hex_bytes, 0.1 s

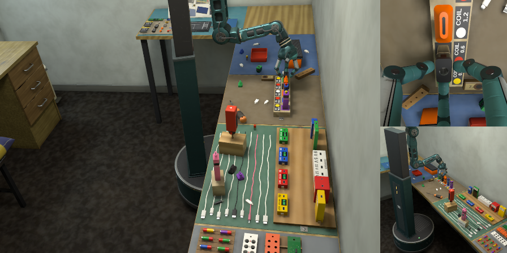R 378 1048 1731, -2 100 -2, -75 0 67, 33, tips 0 -26 152, 23 13 152, -20 11 151. Base. Camera 1148, -6 61 79, 99 10 0

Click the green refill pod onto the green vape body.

8017FF7CD800800800B038007AD80D83C82C80D7C182080D800800800
